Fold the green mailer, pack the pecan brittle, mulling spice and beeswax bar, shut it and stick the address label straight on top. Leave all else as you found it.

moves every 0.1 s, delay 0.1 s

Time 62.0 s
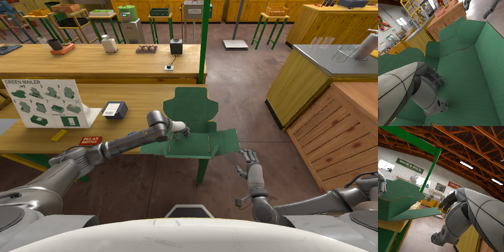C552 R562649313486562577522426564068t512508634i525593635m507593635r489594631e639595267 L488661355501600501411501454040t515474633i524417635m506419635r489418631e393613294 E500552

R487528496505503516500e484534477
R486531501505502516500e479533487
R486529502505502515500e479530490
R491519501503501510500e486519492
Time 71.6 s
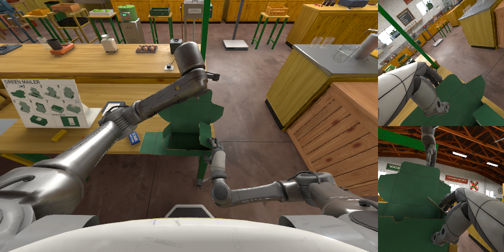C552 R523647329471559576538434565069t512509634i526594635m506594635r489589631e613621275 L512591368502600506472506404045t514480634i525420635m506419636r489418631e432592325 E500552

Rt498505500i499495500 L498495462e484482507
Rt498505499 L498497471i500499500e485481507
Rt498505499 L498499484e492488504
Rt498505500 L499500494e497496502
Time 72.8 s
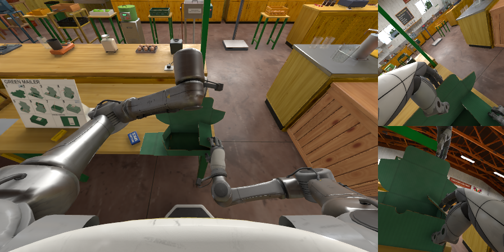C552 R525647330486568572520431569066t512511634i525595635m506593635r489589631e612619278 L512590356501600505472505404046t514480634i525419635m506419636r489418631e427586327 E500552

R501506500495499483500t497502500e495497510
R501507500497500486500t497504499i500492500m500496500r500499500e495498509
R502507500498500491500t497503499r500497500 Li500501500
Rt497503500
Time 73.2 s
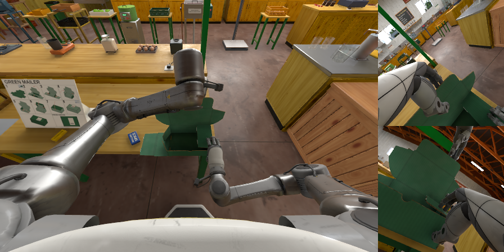C552 R526649330499572569506431572063t512513634i526592636m506594635r489588631e611618281 L512590356501600505472505404046t514480634i524419636m506419636r489418631e427586327 E500552

R502504500499500498500t497502500i499495500m500495500
R501504500t497501500
Rt496501500
Rt496502500 L500499501t500501501i501499500m500498500r500499500
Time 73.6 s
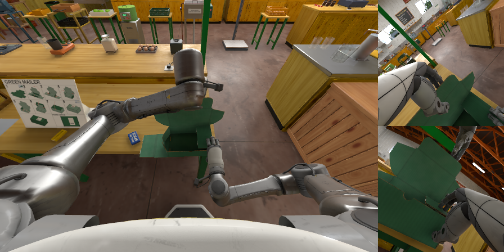C552 R526649330500573569505431573063t512514634i526592636m506594635r489587631e610619281 L512590356501600505472505404045t514480634i524419636m506419636r489418631e427586327 E500552

Rt496501500 L499499514500497500500t499503501i501497500m500497500r500497500e494486505
Rt496502500 L498500530500494500500t500503500i501496500e489472509
Rt496501499 L497500540500493500500e486469509
Rt496501499 L497499540500496499500e493477506
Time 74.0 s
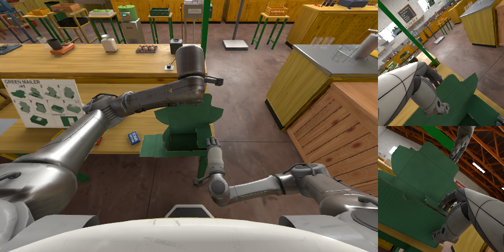C552 R526649330500573569505431573063t513514634i526592636m506594635r489587631e610619282 L511591366500600505478504403052t513483634i525415636m506416636r489415631e424577330 E500552

Rt496501500 L498489530501498499500e499483505
Rt496501500 L499478516i499500500
Rt495502500 L500477488501501500500
Rt495502500 L502481464501504500500e494482503
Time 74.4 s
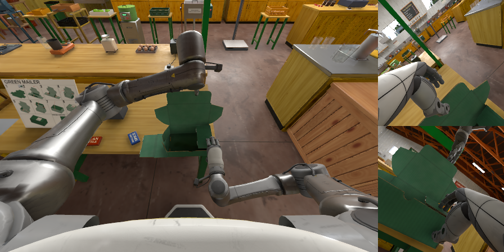C552 R526649330500573569505431573063t512514634i526592636m506594635r489587631e610619281 L511585374501600505480505402052t513483634i525415636m506416636r489415631e424571331 E500552

Rt495501500i500495500 L504480460501510501500e491475504
Rt495501499 L505474472501515502500
Rt495501499 L506474487501518502500
Rt495501499 L507479497501519502500
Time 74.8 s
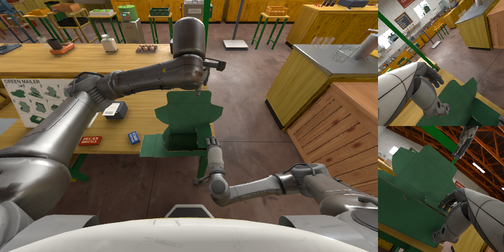C552 R526649331500573569505431573063t513514634i526592636m506594635r489587631e610618282 L513574361500600507461507408052t513483634i524415635m506416636r489415631e422561333 E500552

Rt495501500 L506491497502520502500
Rt495502500 L506504491502520502500
Rt495502500 L507520483501519502500
Rt495502500 L508531478501519502500
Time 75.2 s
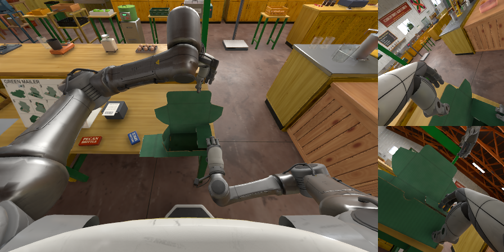C552 R526649330500573569505431573063t513514634i526592636m506594635r489587631e610618282 L516576358499600510437507423052t513483634i524415635m506416636r489415631e419562333 E500552

Rt495501500 L508540476502519502500e495534491
Rt495501500 L508545476502519502500e495537489
Rt495501499 L508547479501519502500
Rt495502499 L508545484501518503500
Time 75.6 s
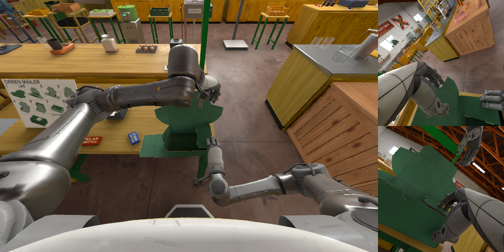C552 R526649330500573569505431573063t512513634i526592636m506594635r489587631e610618281 L520594349498599513418506443052t513483634i524415635m506416636r489415631e416576329 E500552

Rt495502499 L508542491501518503500
Rt495502500 L508540497501519502500
Rt495501500 L507539503501519502500
Rt495501500 L507539507501519502500
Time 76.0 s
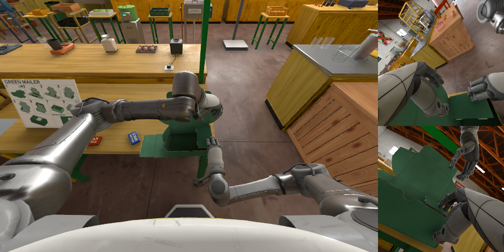C552 R526649330500573569505431573063t513514634i526592636m506594635r489587631e610619282 L523609347498599515407503464052t513483634i524415635m506416636r489415631e415582326 E500552

Rt495501500 L508542510501518502500
Rt495502500 L508547510501517502500
Rt495502500 L507546507501512502500
Rt495502499 L505540503501507501500
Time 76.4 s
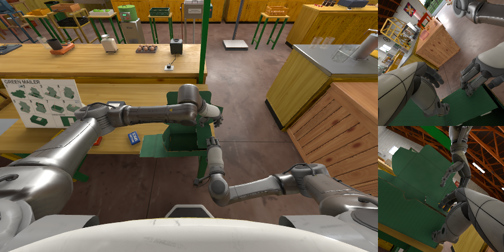C552 R526649330500573569505431573063t512514634i526592636m506594635r489587631e610619281 L526628351498599517401500488052t513483634i524415635m506416636r489415631e416586325 E500552

Rt495501499 L503525501500503500500
Rt495501499
Rt495502500
Rt495502500
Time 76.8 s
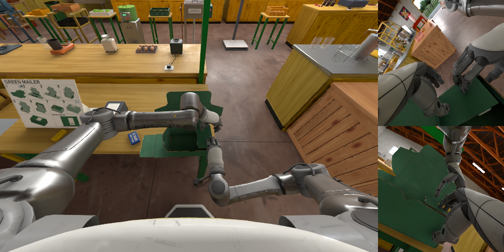C552 R526649330500573569505431572063t512513634i526592636m506594635r489587631e610619281 L527636352498599517400500492052t513483634i524415635m506416636r489415631e418590323 E500552

Rt495502500 L500500499
Rt495502500 L501505500
Rt495502500 L502510500
Rt495502499 L501512500
Rt495502499 L500512499
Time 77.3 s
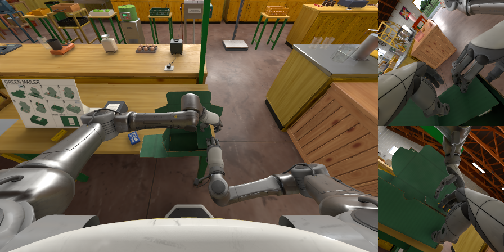C552 R526649330500573569505431573063t512513634i526592636m506594635r489587631e610618281 L528639352498599517400500492052t513483634i524415635m506416636r489415631e419592322 E500552

Rt495502499 L500512499
Rt495502500 L500511499
Rt495502500i500498500m500494500r500499500 L500507499
Rt496504499i499496499m500491499
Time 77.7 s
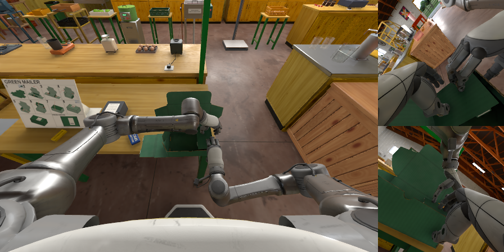C552 R526650330500573569505432573060t513514634i526588636m507594635r489587631e610618281 L528644352498599517400499492052t513483634i524415635m506416636r489415631e419595321 E500552

Rt496504499 Lt500499500
Rt500505500m500493500
R502502498t500505500i500499500 Lt500498500i500501500m500502500r500501500
R510494489499499500500t500502500i500502501m500495500r500501500 L499505500t501495500i500505500m500505500r500505500
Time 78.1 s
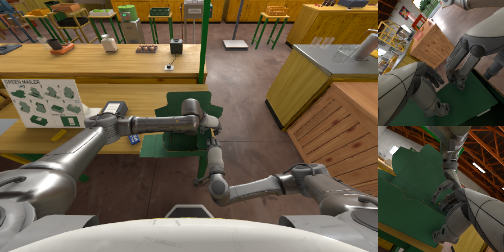C552 R526650330500573569505432573058t513515634i525585635m507593636r489587631e610618281 L528644352498599517400499492052t513483634i524415635m506416636r489415631e419595321 E500552

R519485481498497499500t499496500i500506501m499498499r500505500 L499512500m500506500
R529482485495492499500t498491500i500509500m499504499r500508500e541466495 L500516499t501496500i500505500m500506500r500505500
R535485496493487498500r500507500e552445500 L500517498t501496500i500505500r500505500
R538488504492484497500m500503500e556430499 L500518499t500501500i500501500m500501500r500504500
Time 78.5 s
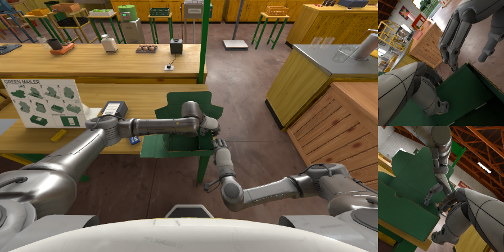C552 R536644325494577563496436577068t512509634i525593635m506594635r489594632e625606279 L528649352498599517400499492039t514477634i524422636m506423636r489422631e420597320 E500552

R538488506491484497500t500498500e552423494 L499518499t500495499i500503499m500501499r500505500
R538488506491484497500e546419489 L498516499t500497500m500501499
R536488505492484497500e537422484 L498513498t500496500i500503500m500503500r500504500
R524492502494489498500 Lt500497500i500502500r500501500
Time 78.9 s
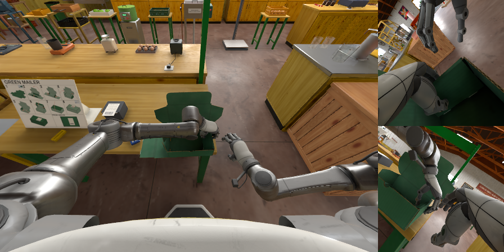C552 R551640327485584551474447581071t511507634i525594635m506594635r489595631e644574275 L528655352498599517400499492032t515472633i524425635m506425635r489426631e420600318 E500552

R510496501 L499504499t500497500i500503500m500503500r500501500
R501499500 Lt500495499i500504499m500503499r500502500
L498503499t500494499i500505499m500504499
L498502499t500494499
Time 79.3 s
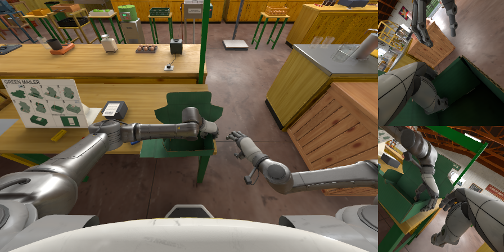C552 R554639327483586548471449581071t511507634i525594635m506594635r489595631e646568273 L528656352498599517400500492027t515470633i524427635m506427635r489427631e420601318 E500552

R507497501498496499500 Lt500493499i500505499m500504499r500503499
R521493503495490498500 L499501499t500492498i500505499m500504499r500503499
R525492503495489498500 L500500499t500492498i499506499m500505499
R516495501497494499500 L501499499t500490498
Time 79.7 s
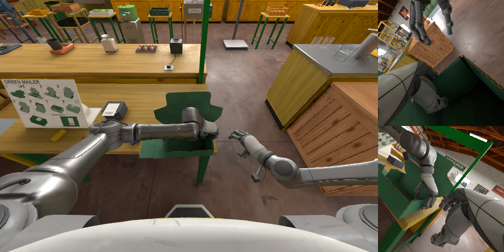C552 R560637328481588542462453580071t511507634i525594635m506594635r489595631e650557267 L528656352498599517400500492021t516468633i525431634m506430634r489429631e420601317 E500552

L502499499t500488497i499506499
Lt500486496i500507498m500505499
L501499499t500485496i500508498m500506499r500502500
L502499499t500485496i499509498
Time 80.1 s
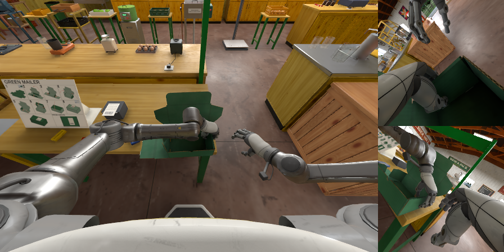C552 R562637328480589541461454580071t511507634i525594635m506594635r489595631e650555266 L529656352498599517400500492020t516467633i525432634m507431635r489430631e421601318 E500552

Lt500483495i499509498m500506499r500502500
Lt500481494i499510497m500507498r500503499
R499499499 L499499499t501479494i499511497m500508498
Lt501478493i498512497
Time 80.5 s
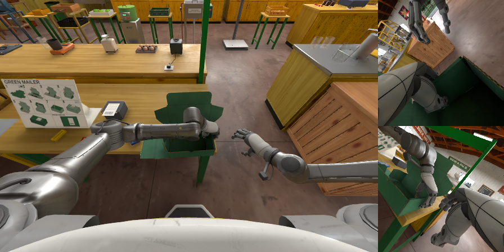C552 R562637328480589541461454580071t511507634i525594635m506594635r489595631e650555266 L530656352498599517400500492019t516467633i525432635m507432635r489431631e421601318 E500552

Lt501477492i498513496m499509497
Lt501476491
Lt501474491i499515495m499510497
Lt501474490m500510496r500503500
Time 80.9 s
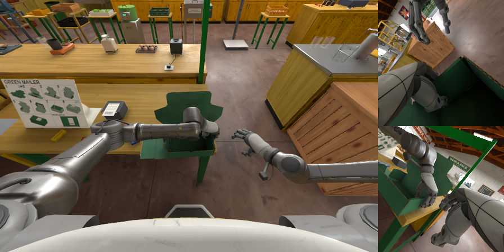C552 R562637328480589541461454580071t511507634i525594635m506594635r489595631e650555266 L529656352498599517400500492016t516465633i524433635m506433635r489431631e421601318 E500552

Lt501474490i498516494m500511496
R499499498 Lt501474489i497516494m500511496r500502500
Lt500476489i498516494m499510496r500503499
Lt500475489i498516494m499510496
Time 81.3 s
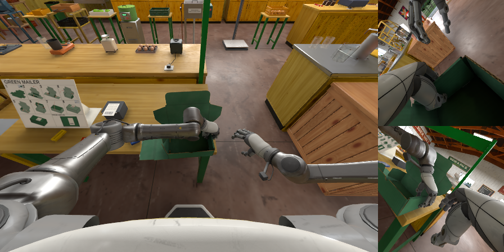C552 R562637328480589541461454580071t511507634i525594635m506594635r489595631e650555266 L529656352498599517400500492004t517458632i524438634m507438634r489435630e421601318 E500552

Lt500475489i498516494r500502500
Lt500474488m500509497r500502500
Lt500472487i498517493m500510496
L499502499t500472487i498518493m500511496r500502500
L499505499t500471487
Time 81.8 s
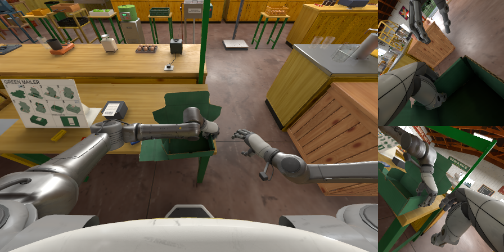C552 R562637328480589541461454580071t511507634i525594635m506594635r489595631e650555266 L530656352499599517400500492004t517458632i526439634m507439635r489438630e421601318 E500552

L499508499t500471486r500502500
L499510499t500471486r500502499
L498510499t500470486i495516493m499509496
L498510499t503470486m499510496r500502500
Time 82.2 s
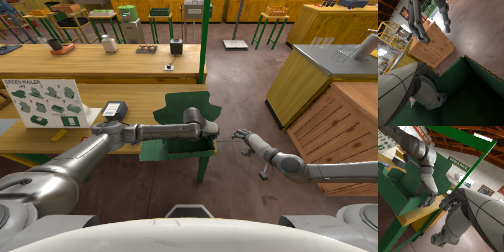C552 R562637328480589541461454580071t511507634i525594635m506594635r489595631e651555267 L530656352499598518400501492003t517459633i526440634m507440634r489439630e422602318 E500552

Lt503470486
Lt503470486
L498510500t503470486r500503499
L498513500t503470486
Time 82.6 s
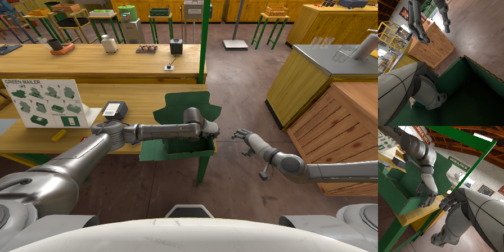C552 R562637329480589541461454580071t511507634i525594635m506594635r489595631e651555267 L530656352499598518400500493003t517459633i524440634m507440634r489440630e422601318 E500552

L498515500t503469486
Lt503469485i498516493m499509496
Lt503469485
Lt503469485
L497515500t503469485
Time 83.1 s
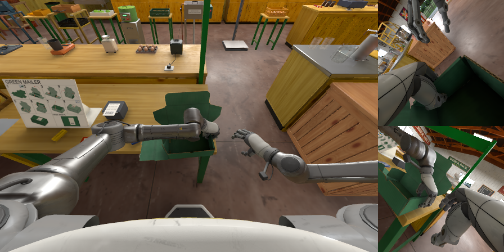C552 R562637329480589541461454580071t511507634i525594635m506594635r489595631e651555268 L530657353499598518400501493003t517460633i523441634m507441634r489440630e422602319 E500552

L497514500t504469485
L497509500t503469485
L497504499499500501500t503469485
L499502495500505500500t503469485
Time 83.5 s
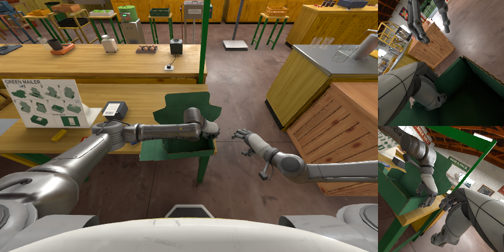C552 R562637329480589541461454580071t511507634i525594635m506594635r489595631e650555267 L530656352499598517400500493004t517460633i523440634m507440634r489440630e422601318 E500552

L500500491500510500500t503469485
L500500491500509500500t503469485
Lt503469485i499517492
Lt503469486
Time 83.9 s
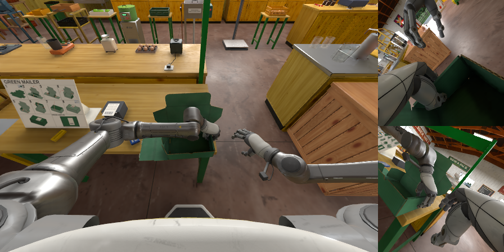C552 R562637328480589541461454580071t511507634i525594635m506594635r489595631e650555266 L530656349501598518400500503004t517460633i523440634m506441634r489441630e421598319 E500552

Lt503469486r500501500
Lt503469486
L499501506t503470486
L499501513t503470485i498518492r500502499
L499501518t503470486
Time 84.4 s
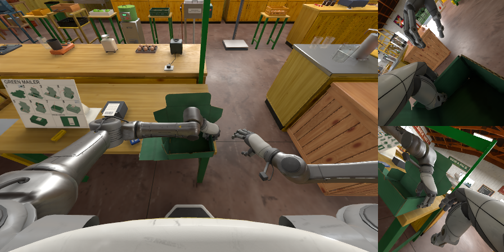C552 R562637328480589541461454580071t511507634i525594635m506594635r489595631e650555266 L530656351501598517400500503004t517459633i523439634m506440634r489441630e422597320 E500552

L499501518t503470486
L499501512t503470486r500501500
Lt503470486
Lt503470486
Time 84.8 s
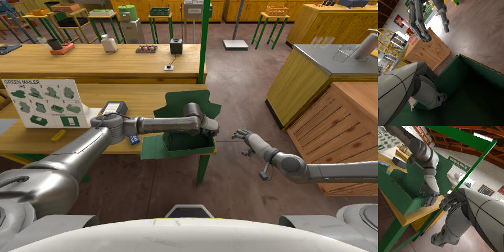C552 R562637328480589541461454580071t511507634i525594635m506594635r489595631e650555266 L530656357501599517400500503003t517459633i522439634m506441634r489442630e423596321 E500552

Lt503470485r500501500
L499499499t503470485
Lt503470485r500502500
Lt503470485i500519491
Lt503470485
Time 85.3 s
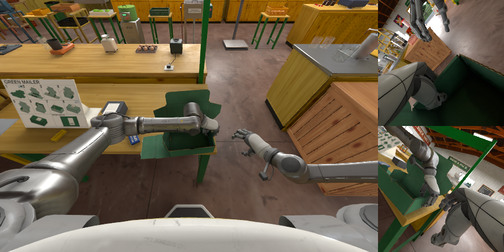C552 R562637328480589541461454580071t511507634i525594635m506594635r489595631e650555266 L530656356501598517400500503003t517459633i522439634m506441634r489442631e423595321 E500552

Lt502474488i499517493m499508496r500502499
Lt501488496i497507497m500503498r500501499
Lt500499500i497499500m501500500r500501499
Lt500499500i498498500m500499500
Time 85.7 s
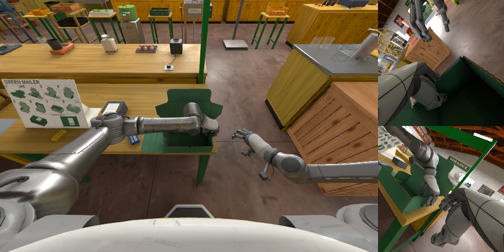C552 R562637328480589541461454580071t511507634i525594635m506594635r489595631e650555266 L530656357501598518400500503005t517461633i525440634m506440634r489441631e423596321 E500552

Lt500500499i499498500r500500499
Lm500499500r500499500
Lt500501499i499497500m500498500r500498500
Lt499505500i500494501m500492500r500494500
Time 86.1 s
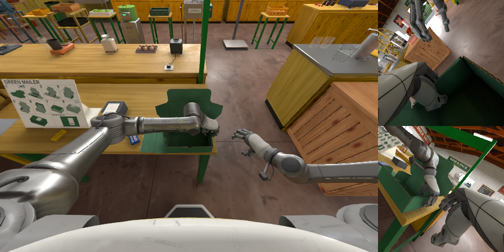C552 R562637328480589541461454580071t511507634i525594635m506594635r489595631e650555266 L530656357501598517400500503009t517463633i523437634m507438635r489439631e423595321 E500552

Lt498510501i501490501m500489500r500490500
Lt498511501i501489500m500489500r500489500
Lt499507501i501493500r500490501
Li501497500
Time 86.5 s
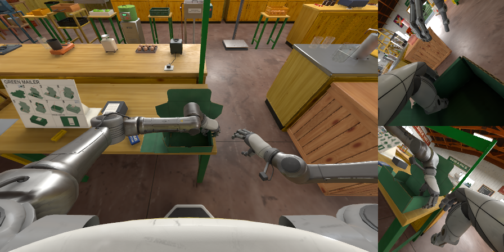C552 R562637328480589541461454580071t511507634i525594635m506594635r489595631e650555266 L530656357501598517400500503033t515474634i524425635m506425635r489426631e423596321 E500552

hold
hold
R499498503498496499500t500499500i500501500m500501500 L499482500t500501500i500499500m500499500r500499500
R498497507497493497500t499496500i500505500m500504500r500504500 L499466500t499504500i500496500m500495500r500495500
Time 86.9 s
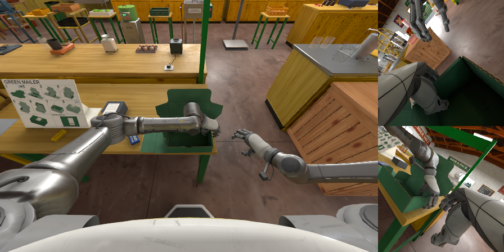C552 R561637328480589541460454580071t511507634i525594635m506594635r489595631e650555266 L530656356501598517400500503034t514474634i525424635m506425635r489424631e423595321 E500552

R498496510496492497500t499493500i500508500m500508500r500508500 L499458500t499506500i500494500m500494500r500494500
R498496509496492497500t498490500i500510500m500510500r500510500 L498463499500499500500
R498496509496491497500t498490500i500507501m500511500r500510500 L496472497500493501500
R498496509496491497500t498490499i500509500m500510500r500509500 L495482495501487503500
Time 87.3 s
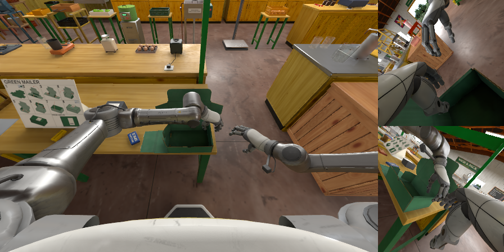C552 R561636332479592533449461577090t510498634i525605635m506604635r489605632e650551267 L530640357500598518400500502045t514480634i525418635m507419635r489418632e421588325 E500552

R498496509496492497500i500506499r500507500 L493489494502483503500
R499496510496492496500i500504499 L491492494502481503500
R498496511497492496500 L490494494502481503500
R496496512497492497500 L491495494502481503500
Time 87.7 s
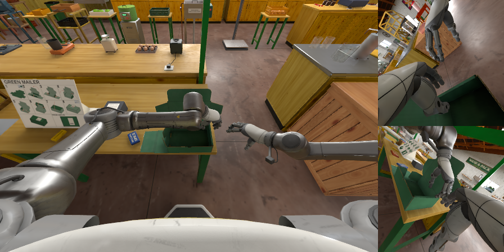C552 R561635336480595525438468572104t509490633i525612635m506612635r489613632e649547270 L527636355492598519403496477046t514480634i525418635m507418635r489418632e420590323 E500552

R494496512496492497500 L492494494503481503500
R493496511496491497500 L491494493503481504500
R491496510496491497500 L488495493502481504500
R489496508496492497500 L487495492502481504500
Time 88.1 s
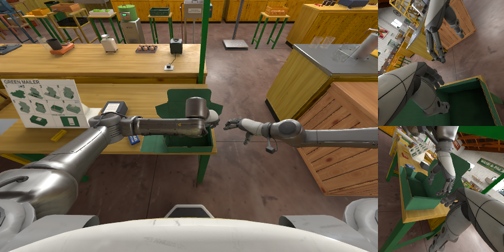C552 R559634341482597518429474565104t509490633i525613635m506612635r489613632e647545275 L523634353482597518413493451046t513480634i525418635m507418635r489418632e422595321 E500552

R487496506497491497500 L485496493502481504500
R484497505498489497500 L485497493503482504500
R471497505499488498500 L484498492505483503500e504505498
R457496506499487498500 L483499492508484502500
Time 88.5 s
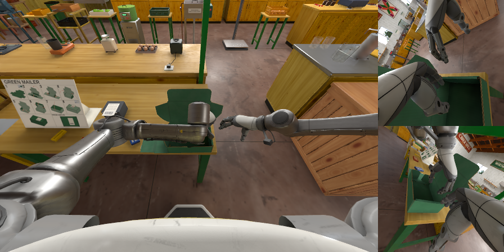C552 R551633344483598511418480553104t509490633i525613635m506612635r489613632e641543287 L516632350473595516432493427046t513480634i525418635m507418635r489418632e425598320 E500552

R450496507499486498500 L476501491511486501500
R448496507499486498500 L468503489513487500500
R449496506500486499500 L463504486515488500500
R449495504500486499500e466510536 L462504486515488501500
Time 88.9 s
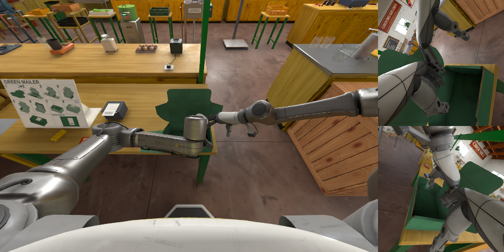C552 R531632347484599506408483536104t509490633i525613635m505610636r489613632e628541305 L504633346469591527447508415045t513480634i524420635m507418635r489418632e419604314 E500552

R449497503500486499500m501503499e464509535 L462505486515488501500
R449499503500487499500m502503500e461509534 L463506486515488501500
R447502499501488499500i500506498e459511532 L463506485515489502500i502498501m500499501
R447504496501488499500i499508497m501504499e457511530 L465505485514490502500m501499501
